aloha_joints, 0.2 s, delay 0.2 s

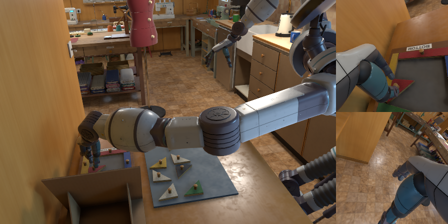R joints 30 142 -34 122 -24 5 154, 560 -546 224, 0 0 -100, 100 0 0, 119, tips 21 -14 152, 30 130 154, 6 130 155. L joints 113 39 -86 49 103 -51 -28, 998 367 61, -1 -1 -100, -85 52 0, 10, tips 21 -35 153, 23 -77 155, 9 -54 89. Torso joints 353. Base. Camera 433 1197 738, 24 -87 -44, -97 -25 -4
[1.974, 0.688, -1.494, 0.863, 1.791, -0.882, -0.497, 0.08, 0.021, -0.035, 0.153, 0.023, -0.077, 0.155, 0.009, -0.054, 0.089, 0.525, 2.477, -0.593, 2.137, -0.414, 0.094, 2.694, 1.00, 0.021, -0.014, 0.152, 0.030, 0.130, 0.154, 0.006, 0.130, 0.155, 0.353, 0.000, 0.000, 0.000]

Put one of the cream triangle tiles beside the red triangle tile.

[2.052, 0.770, -1.605, 1.201, 1.612, -0.821, -0.094, 0.10, 0.021, -0.035, 0.153, 0.023, -0.080, 0.155, 0.009, -0.054, 0.092, 0.521, 2.475, -0.592, 2.136, -0.414, 0.092, 2.694, 1.00, 0.021, -0.014, 0.152, 0.030, 0.130, 0.154, 0.006, 0.130, 0.155, 0.354, 0.000, 0.000, 0.000]
